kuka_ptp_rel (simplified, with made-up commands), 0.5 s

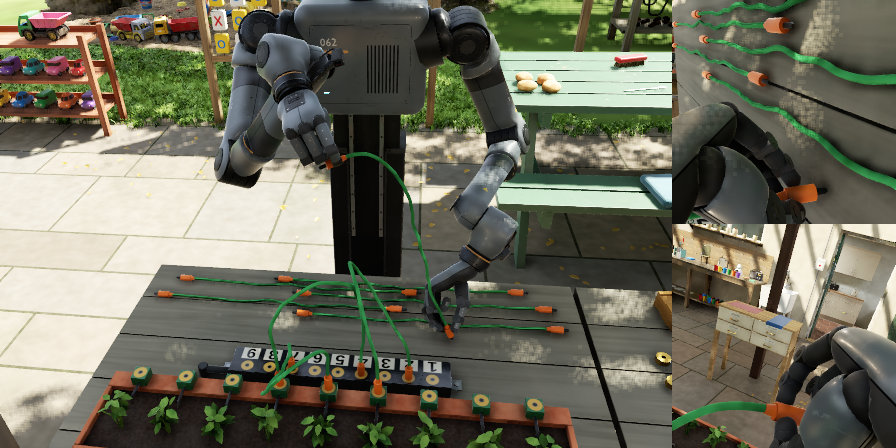R joints 35 14 -24 127 13 -89 50, 565 -10 458, 28 43 -86, 94 3 33, 0, tips 17 34 106, 25 56 108, 6 45 63, -14 43 56. L joints -12 28 -18 114 48 -60 -109, 465 197 38, 66 1 -75, 29 92 27, 10, tips 16 -33 124, 25 -60 125, 6 -60 124, -13 -40 67. Torso joints 755. Base. Camera 1343 85 879, -82 -10 -56, -10 99 -4

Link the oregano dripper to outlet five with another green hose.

R: GRIP(0.0)
L: GRIP(7.7)
L: SET_thumb({thumb_x -0.1, thumb_y 3.4, thumb_z 0.2})
L: SET_index({index_x -0.2, index_y -4.4, index_z 0.5})
L: SET_middle({middle_x 0.0, middle_y 7.9, middle_z 1.0})
